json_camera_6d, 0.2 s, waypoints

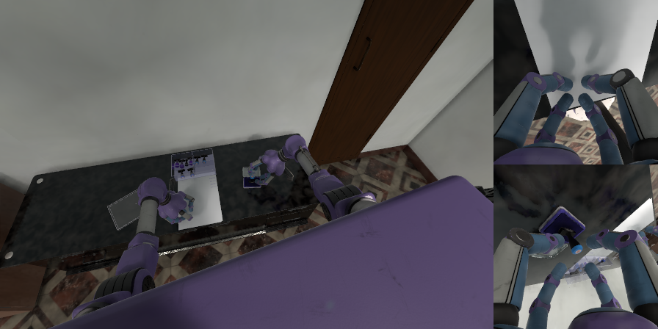R 53 52 1070, -62 49 62, -78 -30 -54, 55, tips 0 -39 179, 36 0 178, 0 36 178, -37 0 178. L -295 242 1003, 26 53 80, 63 -73 28, 26, tips 0 26 178, 20 0 176, 0 -20 176, -20 0 176. Camera 998, 0 -57 -82
{"right": {"position": [0.053, 0.052, 1.070], "rotation": [0.079, 0.822, -0.564, -0.784, -0.298, -0.544], "gripper": 0.055, "thumb": [0.000, -0.039, 0.179], "index": [0.036, 0.000, 0.178], "middle": [0.000, 0.036, 0.178], "ring": [-0.037, 0.000, 0.178]}, "left": {"position": [-0.295, 0.242, 1.003], "rotation": [-0.735, -0.432, 0.523, 0.627, -0.726, 0.281], "gripper": 0.026, "thumb": [0.000, 0.026, 0.178], "index": [0.020, 0.000, 0.176], "middle": [0.000, -0.020, 0.176], "ring": [-0.020, 0.000, 0.176]}}

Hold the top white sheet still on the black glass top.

{"right": {"position": [0.040, 0.063, 1.082], "rotation": [0.077, 0.823, -0.563, -0.786, -0.297, -0.542], "gripper": 0.057, "thumb": [0.000, -0.038, 0.179], "index": [0.038, 0.000, 0.179], "middle": [0.000, 0.038, 0.179], "ring": [-0.038, 0.000, 0.179]}, "left": {"position": [-0.294, 0.251, 1.010], "rotation": [-0.735, -0.432, 0.522, 0.627, -0.727, 0.281], "gripper": 0.032, "thumb": [0.000, 0.026, 0.178], "index": [0.026, 0.000, 0.178], "middle": [0.000, -0.025, 0.179], "ring": [-0.025, 0.000, 0.179]}}
